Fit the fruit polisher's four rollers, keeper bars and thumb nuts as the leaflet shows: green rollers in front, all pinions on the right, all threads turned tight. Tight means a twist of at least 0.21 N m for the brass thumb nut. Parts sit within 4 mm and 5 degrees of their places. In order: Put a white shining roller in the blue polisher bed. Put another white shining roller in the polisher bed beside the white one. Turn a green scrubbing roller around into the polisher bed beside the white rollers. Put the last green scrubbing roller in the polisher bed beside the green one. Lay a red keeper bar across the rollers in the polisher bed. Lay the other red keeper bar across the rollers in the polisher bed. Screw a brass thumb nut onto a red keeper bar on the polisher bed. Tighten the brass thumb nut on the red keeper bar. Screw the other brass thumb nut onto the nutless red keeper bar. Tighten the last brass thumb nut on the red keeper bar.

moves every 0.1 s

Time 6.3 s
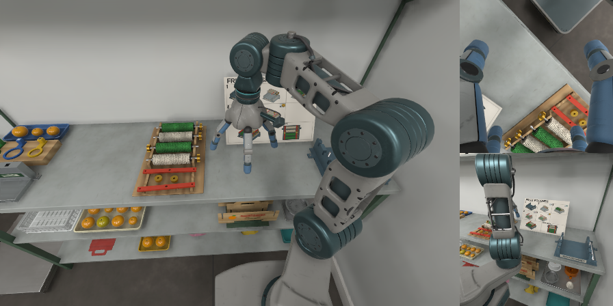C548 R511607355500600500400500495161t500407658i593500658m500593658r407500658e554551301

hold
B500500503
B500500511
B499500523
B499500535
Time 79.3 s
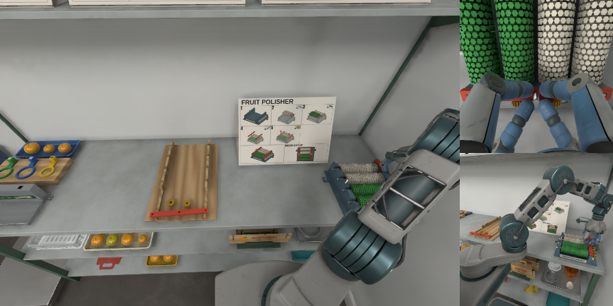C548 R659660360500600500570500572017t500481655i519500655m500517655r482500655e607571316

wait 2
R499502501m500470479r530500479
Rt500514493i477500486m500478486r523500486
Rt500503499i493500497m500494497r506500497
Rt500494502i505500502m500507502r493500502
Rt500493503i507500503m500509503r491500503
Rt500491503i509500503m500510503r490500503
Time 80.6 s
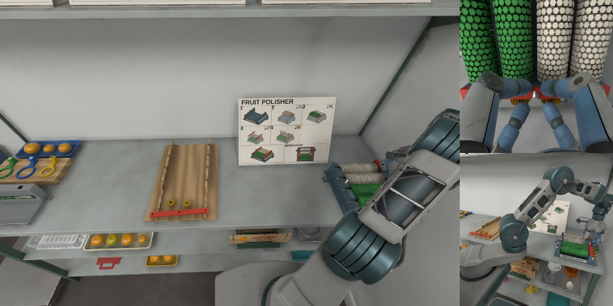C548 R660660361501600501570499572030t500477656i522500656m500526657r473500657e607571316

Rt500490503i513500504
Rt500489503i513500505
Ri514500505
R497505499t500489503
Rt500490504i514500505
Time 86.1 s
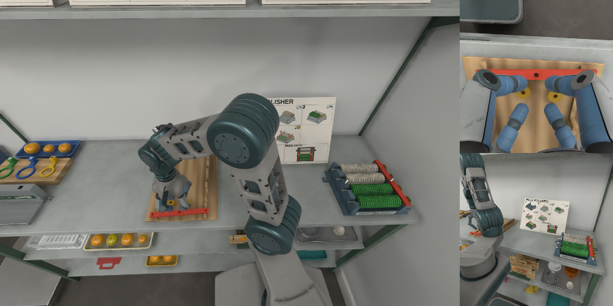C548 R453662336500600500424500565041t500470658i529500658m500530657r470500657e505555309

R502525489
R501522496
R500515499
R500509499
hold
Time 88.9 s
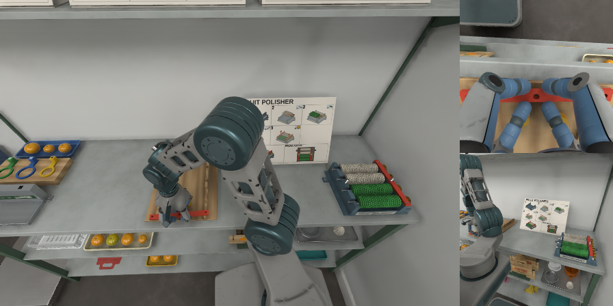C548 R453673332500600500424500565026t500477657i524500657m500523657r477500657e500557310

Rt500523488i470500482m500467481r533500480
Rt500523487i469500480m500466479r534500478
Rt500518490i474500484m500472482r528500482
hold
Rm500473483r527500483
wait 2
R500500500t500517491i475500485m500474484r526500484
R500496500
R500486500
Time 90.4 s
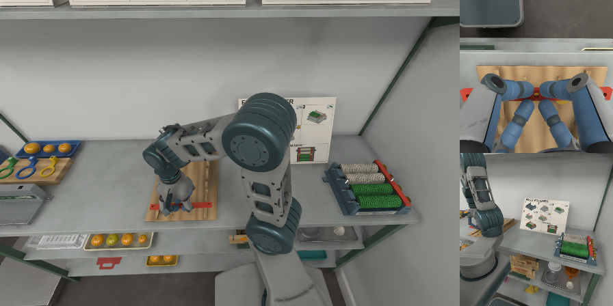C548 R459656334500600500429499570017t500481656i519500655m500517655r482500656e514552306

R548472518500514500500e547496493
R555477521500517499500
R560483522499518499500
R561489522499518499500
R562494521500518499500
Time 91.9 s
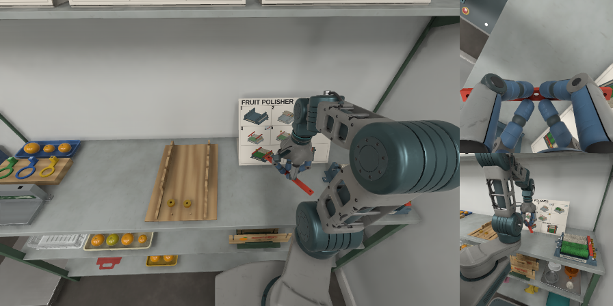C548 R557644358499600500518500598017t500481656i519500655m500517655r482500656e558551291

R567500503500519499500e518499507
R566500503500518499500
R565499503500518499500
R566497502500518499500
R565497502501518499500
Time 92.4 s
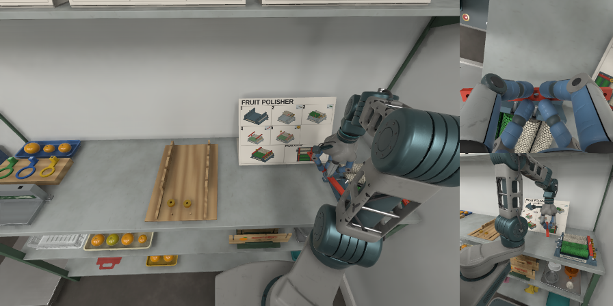C548 R592644359500600500550500587017t500481656i519500655m500517655r482500656e568551297

R560499502501517499500
R552501501500515499500
R539505501500511499500
R525508501501507499500
R512509501
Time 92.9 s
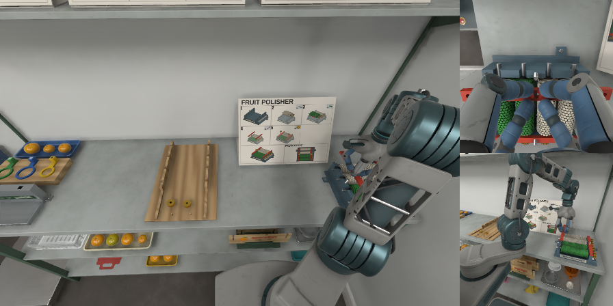C548 R617646359500600500569500573017t500481656i519500655m500517655r482500656e579554304

R503507501500501500500
R500504500
hold
hold
hold
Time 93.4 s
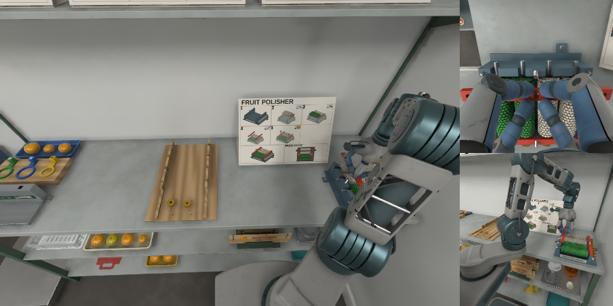C548 R618648359500600500569500572017t500481656i519500655m500517655r482500656e580554305

R497502500
R495505500
R492508500
R492511499
R494513499
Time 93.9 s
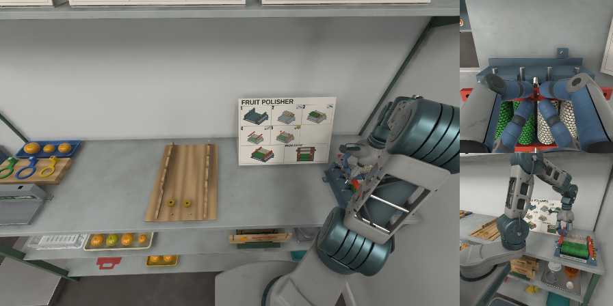C548 R615651359500600500569500572017t500481656i519500655m500517655r482500656e580554305

R496513500
R498513500
R500512500
R500512500
R500511500
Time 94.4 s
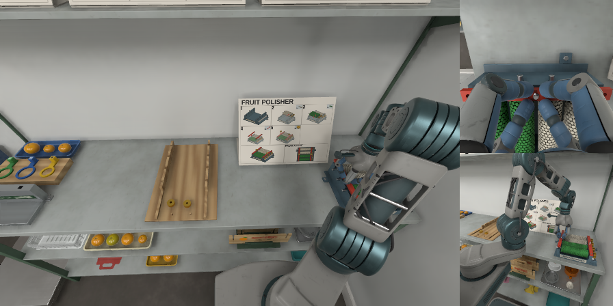C548 R614658359500600500569500572017t500481656i519500655m500517655r482500656e581555308

R500507500
R500504500
R500502500
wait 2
Rt500515492i478500487m500477486r523500486
Rt500507497i489500495m500489494r512500494
Rt500497500i501500500m500502500r498500500
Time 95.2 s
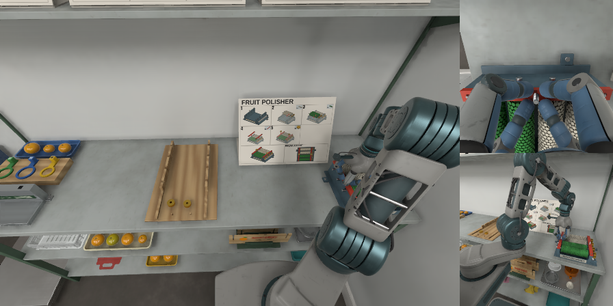C548 R614660359500600500570500572017t500481656i519500655m500517655r482500656e581555309

Rt500494502i506500502m500508502r493500502
Rt500493502i507500502m500509502r491500502
Rt500493503i507500503m500510503r490500503
Rt500498501i503500502m500510504r490500503
R501502500i500500501m500511504r490500504
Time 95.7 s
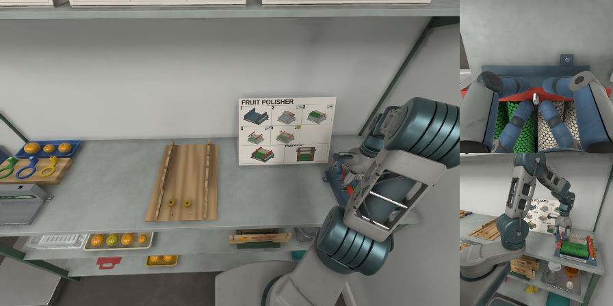C548 R614660359500600500569500572027t500474658i526500658m500520655r480500655e581555309

Ri499500500m500512505r489500504
Rm500513504r488500504
Rr488500504
Rm500514505r487500505
Rm500515505r487500504
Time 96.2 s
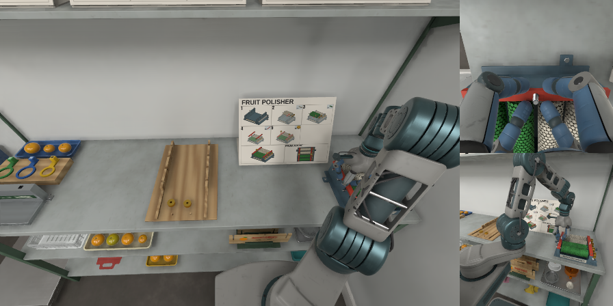C548 R614660360500600500569500572028t500474658i525500658m500521655r478500656e581555309

Rr487500504
Rm500516505r486500504
Rm500516506r486500505
Rm500517506r486500505
Rr486500505
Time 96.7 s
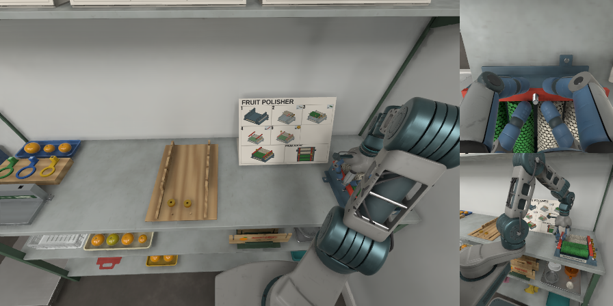C548 R614659360500600501569499572029t500474658i525500658m500523656r476500657e581555309

Rm500517506r486500505
Rm500517506r486500505
R503504499m500518506
R503501499r485500504
R503496499m500518505
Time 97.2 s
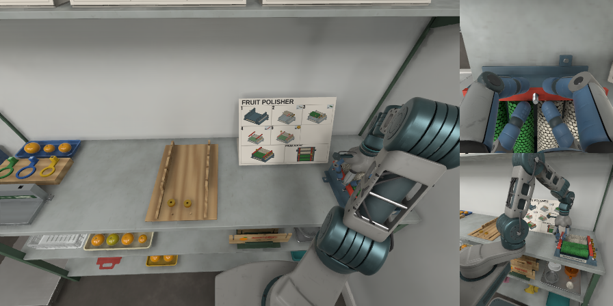C548 R614659360500600501569499572032t500474658i525500658m500525658r474500658e581555308

R502487499500500500500
R496479499500499500500m500509502r497500501
R484474499500496500500m500492498r509500498
R471476499500492500500m500486496r512500497
R457482499499487500500m500486496r510500497e480494481
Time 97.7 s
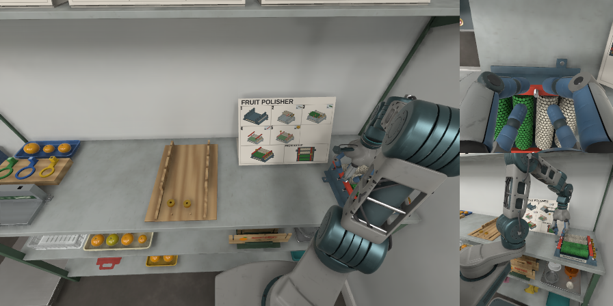C548 R608648359500600501565499576041t500474658i525500658m500534661r469500660e574552302

R445488498499484500500
R437492497499482500500
R433496497500481501500m500498499
R432498497500480501500
R433499496499480501500
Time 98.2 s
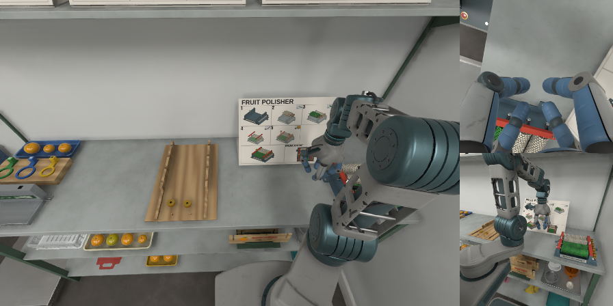C548 R575644358501600501536499593032t500474658i525500658m500525658r474500658e562551292

R432500496499481500500
R432500497499481500500
R432500496499480501500
R433501496500480501500
R433501495500480501500
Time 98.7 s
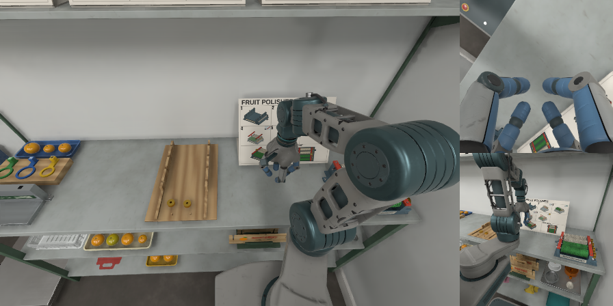C548 R539644356501600501501499600032t500474658i525500658m500525658r474500658e554551291

R432500495500481501500
R432500495500481501500
R433500495500480501500
R433501494499480500500
R434503494499481500500
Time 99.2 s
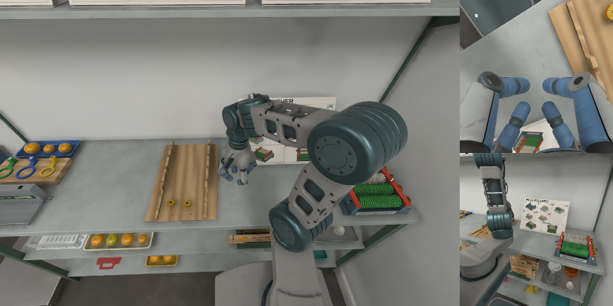C548 R503644353501600500465500594032t500474658i525500658m500525658r474500658e542551300

R434508494500481501500
R436513494500481501500
R438518494500482501500
R442521495501483501500
R452522495501486501500
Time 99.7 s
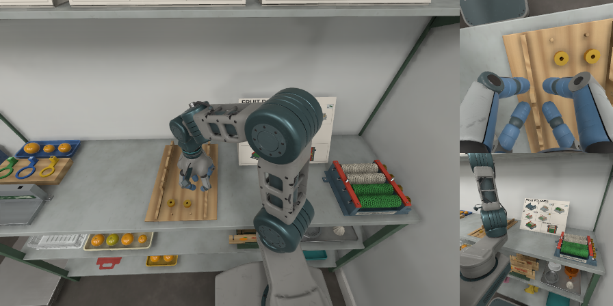C548 R470652350501600500436501577032t500474658i525500658m500525658r474500658e519553310

R465519496500490501500
R480514499500494501500
R491509500501497501500
R497504500
hold
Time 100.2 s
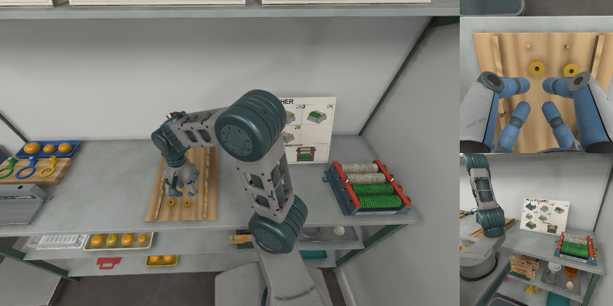C548 R459659349500600501428500569032t500474658i525500658m500525658r474500658e509556314

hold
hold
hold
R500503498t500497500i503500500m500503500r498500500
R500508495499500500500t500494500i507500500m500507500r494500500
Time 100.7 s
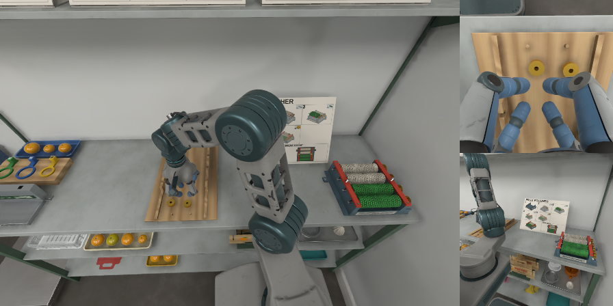C548 R459659349500600501428500570032t500474658i525500658m500525657r474500658e509555314

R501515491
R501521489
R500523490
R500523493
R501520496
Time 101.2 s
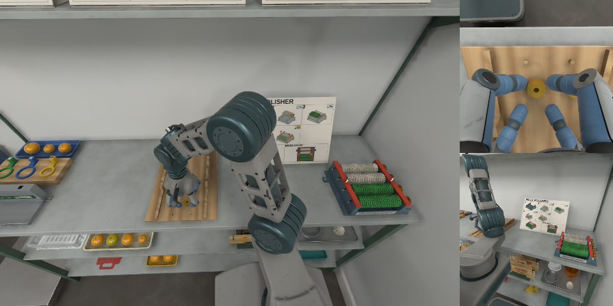C548 R459670344500600500428500569045t500468658i532500658m500532658r469500658e504557315

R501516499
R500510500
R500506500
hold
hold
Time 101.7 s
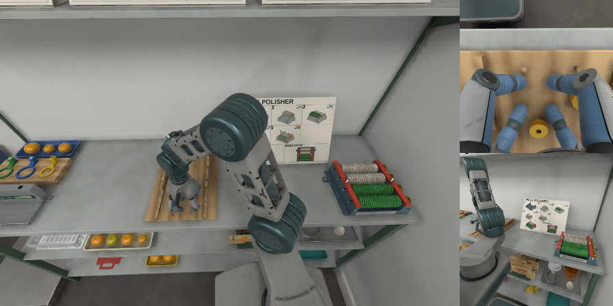C548 R459675344500600500428500569045t500468658i532500658m500532658r468500658e502559317

hold
R500494500
R500488501
R500483505
R500482510
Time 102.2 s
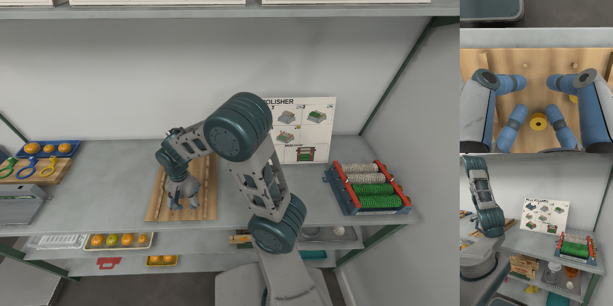C548 R459671345500600500428500569045t500468658i532500658m500532658r468500658e504558316

R499487521
R498494530
R498502531
R498507525
R499513514
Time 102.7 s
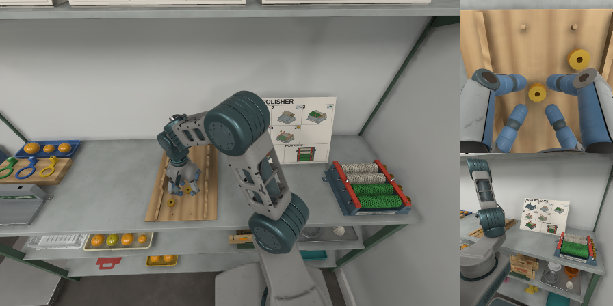C548 R458669358500600499428501569045t500468658i532500658m500532658r468500658e503560321

R499517506
R500515501
R500510500
R500505500
hold
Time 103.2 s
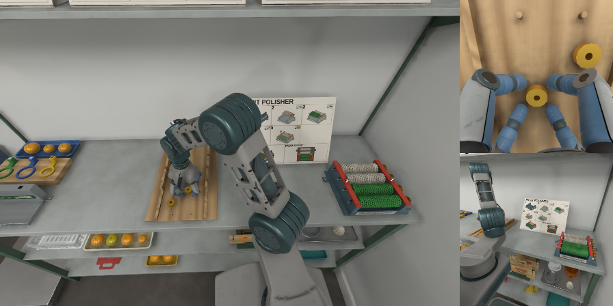C548 R458675359500600500428500569045t500468658i532500658m500532658r468500658e500563324

hold
hold
Rt500512500i487500500m500488500r512500500
Rt500505498i493500498m500494498r507500498
Rt500513494i481500492m500481492r519500492
Rt500521489i469500482m500469483r532500482
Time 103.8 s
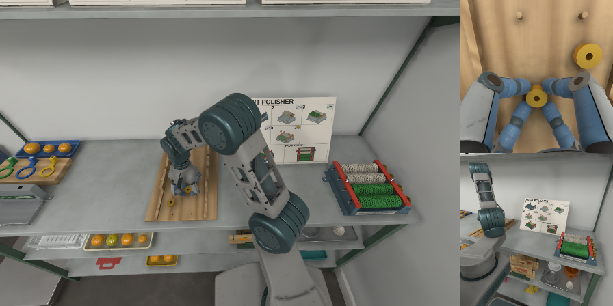C548 R458675359500600500428500569028t500477656i523500656m500523656r477500656e500563324

Rt500526487i463500477m500464478r536500477
Rt500523488
Ri466500478r534500478
hold
hold
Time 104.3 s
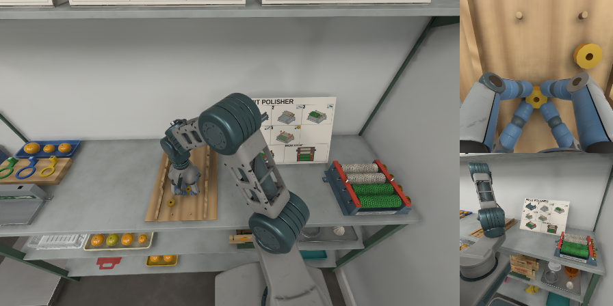C548 R458675359500600500428500569021t500480655i520500656m500520655r480500655e500563324

R500497500
R500493500
R500485500
R501477500500499500500
R507469500500498500500e520491492
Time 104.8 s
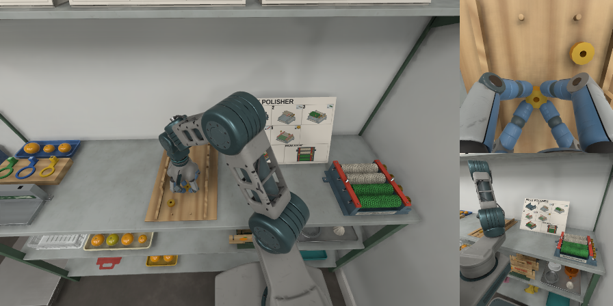C548 R458669359500600500428500569021t500480655i520500656m500520655r480500655e502561322

R516464500500497500500
R529463501500494500500
R540465500500492500500
R550469500500490500500
R558473501499488500500
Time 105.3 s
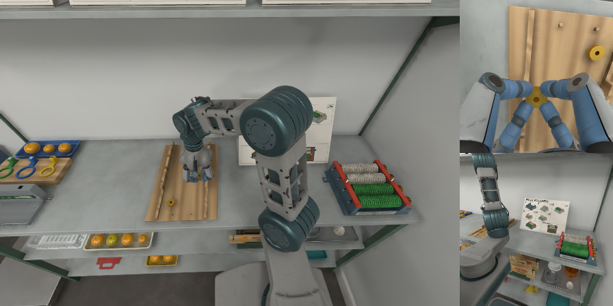C548 R475651359499600501420499560021t500480655i520500656m500520655r480500655e522554314

R563480501499487499500
R565487501500486499500
R566493501500486499500
R567497501500486499500
R567499501500486499500
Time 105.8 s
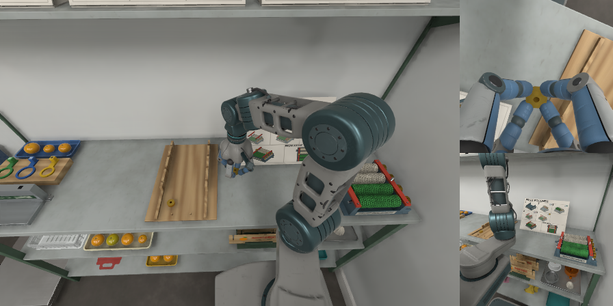C548 R509644360499600501407499538021t500480655i520500656m500520655r480500655e545551303

R567500501500486499500
R567500501499486499500
R567500501499486499500
R567500501500486499500
R567500501501486499500
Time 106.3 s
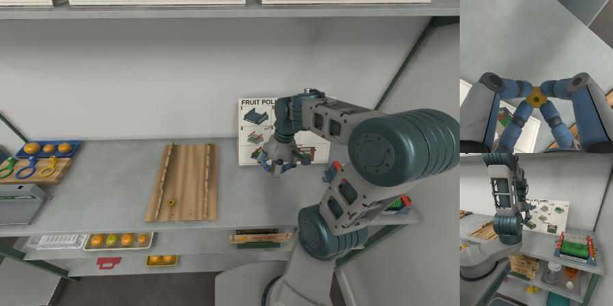C548 R544644360499600500401499513021t500480655i520500656m500520655r480500655e560551295

R567499501500486499500
R567499502500486499500
R567500502500486499500
R567500501500486499500
R566500501500486499500
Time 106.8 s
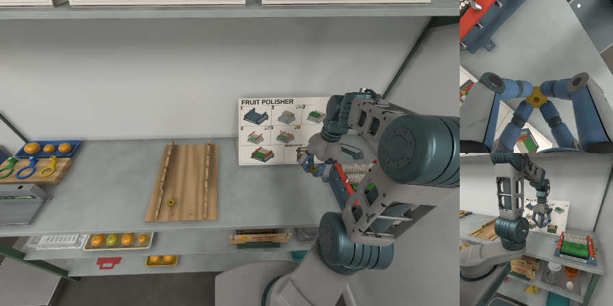C548 R580644360499600500401499487021t500480655i520500656m500520655r480500655e571551295

R565500501501486499500
R559503501501488499500
R551506501500490499500
R536510501500492499500
R522512501501495499500
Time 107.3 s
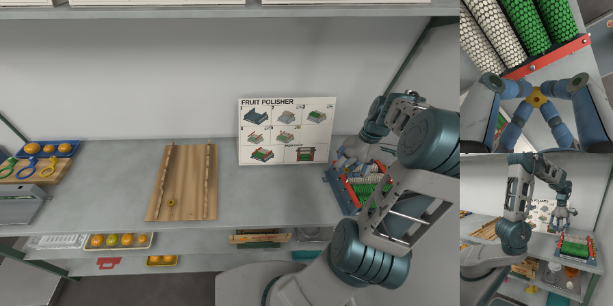C548 R609647360500600500406499466021t500480655i520500656m500520655r480500655e582554300

R510510500
R503507500
R500504500500500500500
R499502501
hold
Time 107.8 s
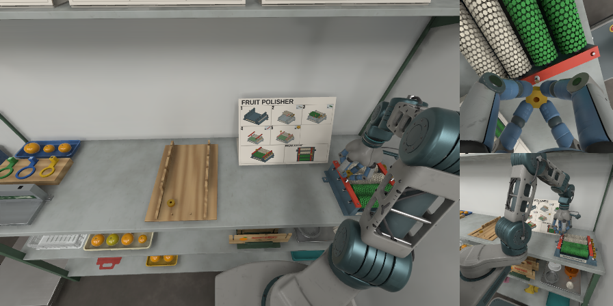C548 R612651361500600500406500465021t500480655i520500656m500520655r480500655e584555301

hold
R501500499
R503501498
R505503497
R505505497
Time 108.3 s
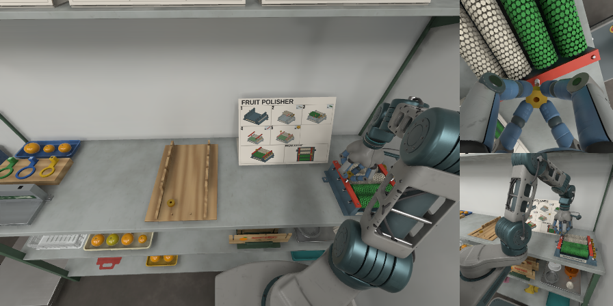C548 R613652360500600500406500465021t500480655i520500656m500520655r480500655e584555301

R504506497
R502507498
R501507499
R500507500
R500507500
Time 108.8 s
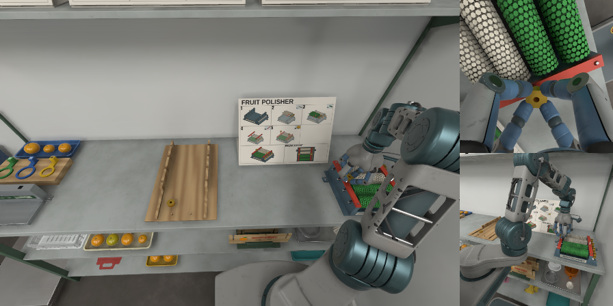C548 R614655359500600500406500465021t500480655i520500656m500520655r480500655e585556302

R500507500
R500506500
R500504500
hold
hold
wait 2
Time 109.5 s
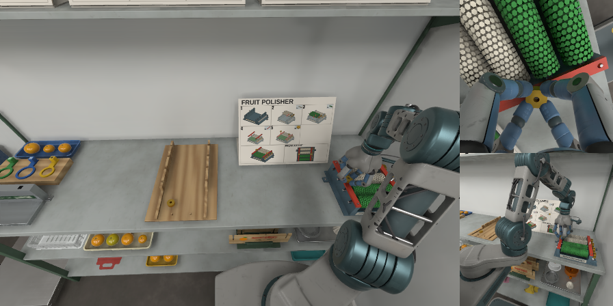C548 R614658359500600500406500465021t500480655i520500656m500520655r480500655e586556303

R499501500500509500500
R499501500500521500500
R499501500500538500500
R499501500500552500500
R499501500500559500500
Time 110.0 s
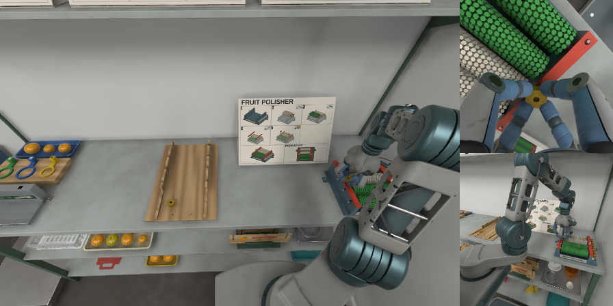C548 R614658359500600501401500515021t500480655i520500656m500520655r480500655e585555304

R499501500499560501500
R499501500499561501500e497500504
R498501500500561500500
R498501500500560500500
R498501500500560501500
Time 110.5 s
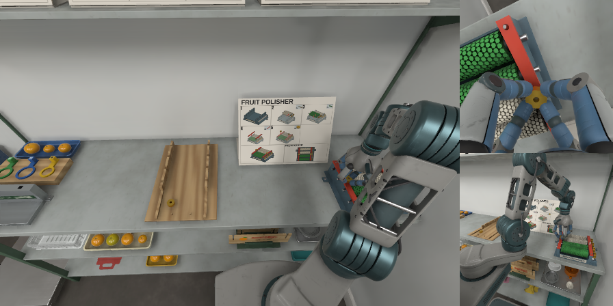C548 R614658359501600501469499595021t500480655i520500656m500520655r480500655e582555306

R498501500500560501500
R498501500500560501500
R498501501500560501500
R498501501500560501500
R498501501500559501500
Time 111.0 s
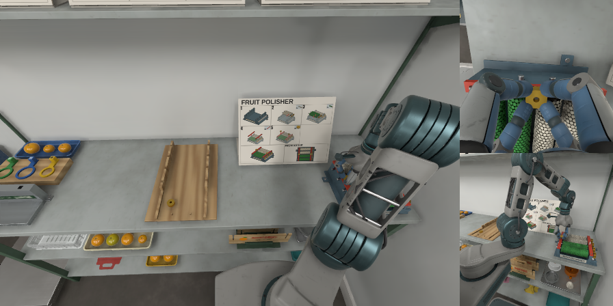C548 R614658359500600500571499570021t500480655i520500656m500520655r480500655e578555309

R498501501500559501500
R498501501500560500500
R498501501500560500500
R498501501501560500500
R499501501501560501500
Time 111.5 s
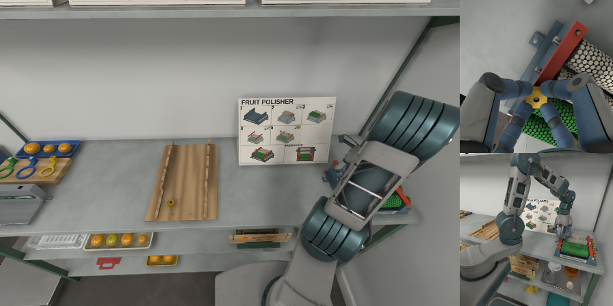C548 R614658359500600500595500468021t500480655i520500656m500520655r480500655e574555312

R499501501501560501500
R499501501500560500500t500522488i465501476m500467477r534501477e496500504
R499501501500560500500
R499501501501560500500
R499501501501560500500
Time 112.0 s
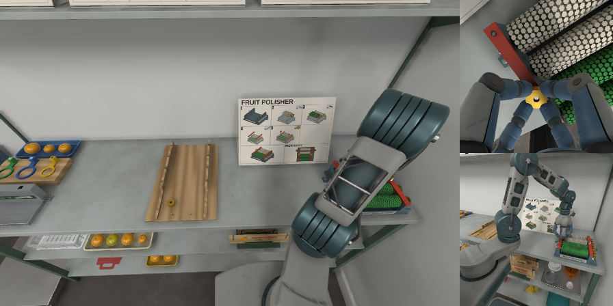C548 R614658359500600500514500401021t500480655i520500656m500520655r480500655e571555315

R499501501500556500500
R499501501500535500500
R499501501500513500500
hold
hold
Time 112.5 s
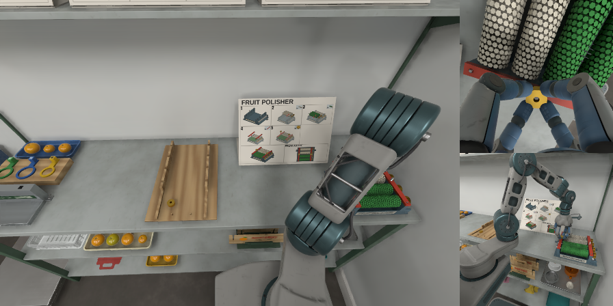C548 R614658359500600500461500408021t500480655i520500656m500520655r480500655e570556316

R499501501500497500500t500517492i473501484m500474485r526501485
R499501501500494500500t500506498i490500496m500491496r509500496
R499501501500485499500t500499500i501500500m500501500r499500500
R499501501500474499500t500497500i503500500m500503500r497500500
R499501501500459500500t500495500i505500500m500505500r495500500
